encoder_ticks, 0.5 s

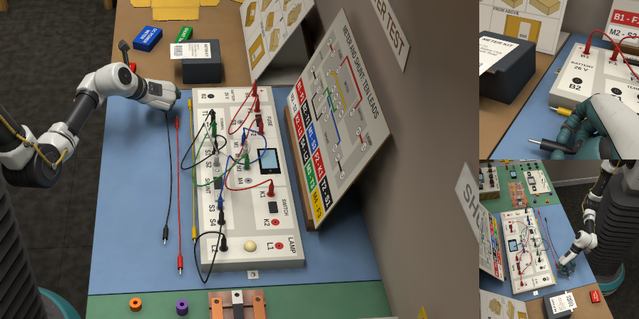R joints 4 15 90 -17 -58 88, 506 -394 22, 47 15 -87, 34 -94 2, 1, tips 18 35 106, 18 57 108, 6 45 64, -10 43 56, -22 41 51. Torso joints 462. Base. Camera -770 -922 1131, 70 17 -69, 27 -96 3
2098,2216,3070,1853,1388,3051,1,18,35,106,18,57,108,6,45,64,-10,43,56,-22,41,51,462,0,0,2048

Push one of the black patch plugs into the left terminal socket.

2142,2240,3120,1864,1241,2934,0,19,43,102,20,49,103,7,45,64,-10,42,57,-22,42,52,462,0,0,2048
